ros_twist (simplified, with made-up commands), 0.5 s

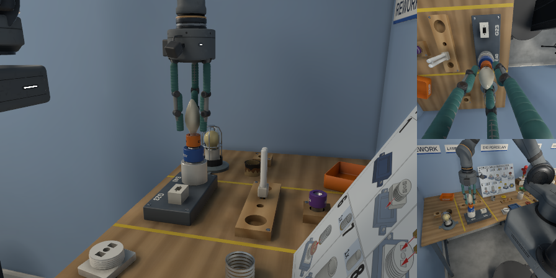R 456 240 168, -1 -1 -100, -78 -63 2, 43. Camera 687 -436 326, -27 93 -26, 96 27 -2

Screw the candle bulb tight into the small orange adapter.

twist: {linear: {x: 0.000, y: 0.000, z: 0.000}, angular: {x: 0.00, y: 0.00, z: 0.06}}
gripper: {position: 0.031}
